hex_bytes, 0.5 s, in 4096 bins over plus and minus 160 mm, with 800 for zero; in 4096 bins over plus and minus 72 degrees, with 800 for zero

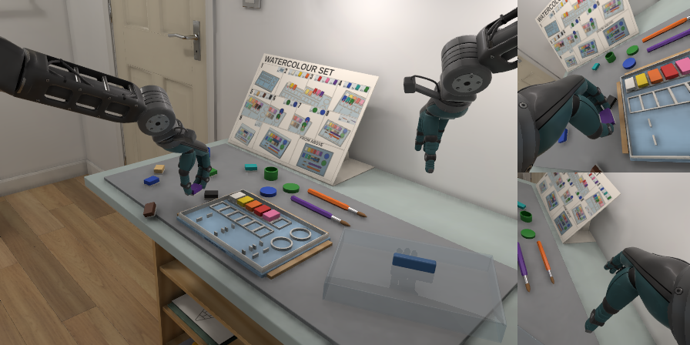R 338 328 840, 0 100 -1, 19 1 98, 96, tips 15 -12 123, 21 106 124, 4 106 125, -13 107 122. L -132 444 921, -1 100 0, -45 -1 -89, 27, tips 15 -26 124, 24 -67 126, 7 -68 125, -10 -43 56. Base. Camera 507, 1 41 91, 100 -3 0

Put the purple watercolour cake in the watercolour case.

800800800800800800000800800800800800800800800800800800800DD677C7F18007FD974DE6800800800800800800800800800800800800800800800
